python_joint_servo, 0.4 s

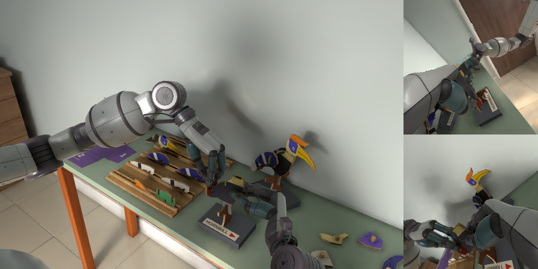R joints 40 31 -5 117 81 -43 51, 694 -127 140, 7 99 -8, 100 -8 -5, 1, tips 22 45 153, 33 65 155, 9 68 154. L joints 90 30 -47 103 89 -78 -31, 692 -31 147, 2 -18 -98, 0 98 -18, 0, tips 22 -49 152, 33 -64 154, 8 -60 152. Torso joints 348. Base. Camera 115 -422 697, 70 51 -51, 59 -80 1
right.servo_j([0.704, 0.543, -0.079, 2.047, 1.412, -0.758, 0.889])
right.gripper.move(0.001)
right.move_thumb(0.022, 0.045, 0.153)
right.move_index(0.033, 0.065, 0.155)
right.move_middle(0.009, 0.068, 0.154)
left.servo_j([1.564, 0.523, -0.812, 1.793, 1.557, -1.354, -0.548])
left.gripper.move(0.000)
left.move_thumb(0.022, -0.049, 0.152)
left.move_index(0.033, -0.064, 0.154)
left.move_middle(0.008, -0.060, 0.152)
torso.move(0.348)
base.move(0.000, 0.000, 0.000)

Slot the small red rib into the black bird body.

right.servo_j([0.705, 0.543, -0.077, 2.040, 1.421, -0.758, 0.881])
right.gripper.move(0.000)
right.move_thumb(0.024, 0.061, 0.148)
right.move_index(0.030, 0.053, 0.150)
right.move_middle(0.008, 0.062, 0.151)
left.servo_j([1.522, 0.527, -0.797, 1.783, 1.566, -1.318, -0.552])
left.move_thumb(0.023, -0.052, 0.152)
left.move_index(0.034, -0.064, 0.154)
left.move_middle(0.008, -0.065, 0.155)
